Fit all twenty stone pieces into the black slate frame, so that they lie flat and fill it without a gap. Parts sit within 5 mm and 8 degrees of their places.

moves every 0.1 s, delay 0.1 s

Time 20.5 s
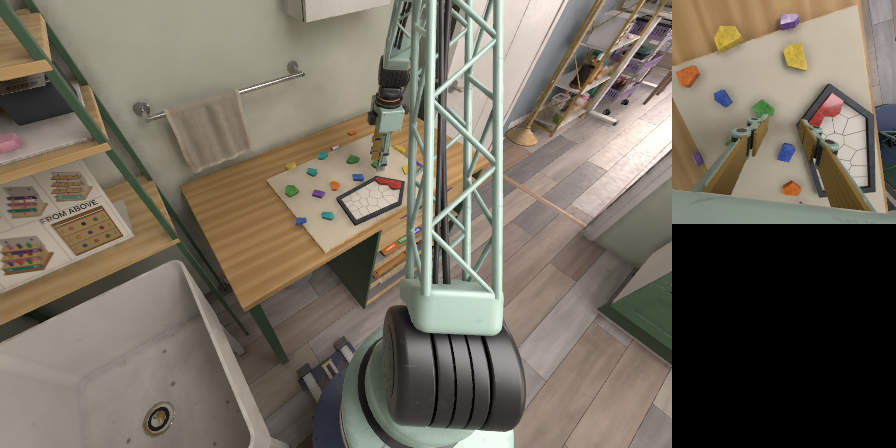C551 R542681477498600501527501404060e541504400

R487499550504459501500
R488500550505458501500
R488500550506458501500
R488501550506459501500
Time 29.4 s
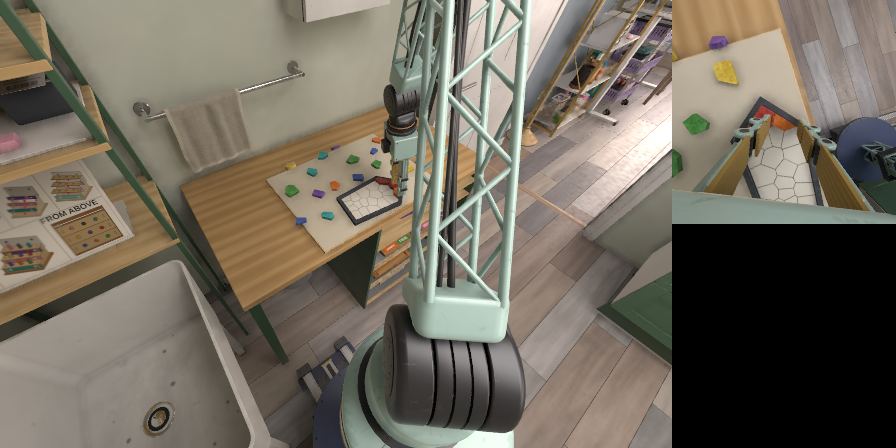C551 R559683442514599502517500401054e544493390

R511497524496474502500
R512497524496472502500
R512498525497472502500
R513499525498471502500
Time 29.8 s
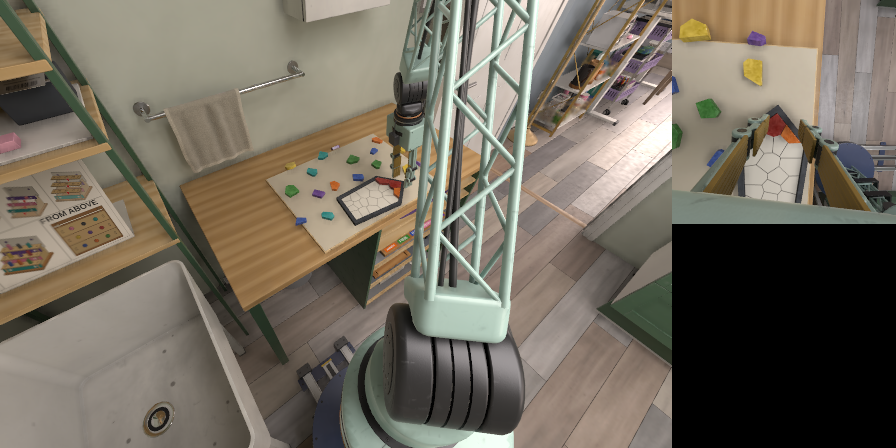C551 R564681452510599501554495416059e548494391

R513499525498470502500
R513500526498470503500
R514500527499469503500
R514502527499468503500
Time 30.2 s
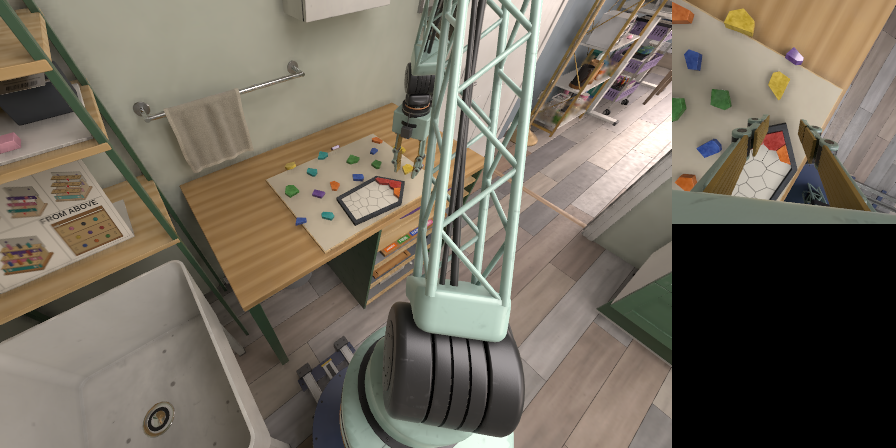C551 R569680463506600500584495446059e553499395

R514503528499467502500
R514505529500466503500
R513508526500470503500
R511509520501477502500
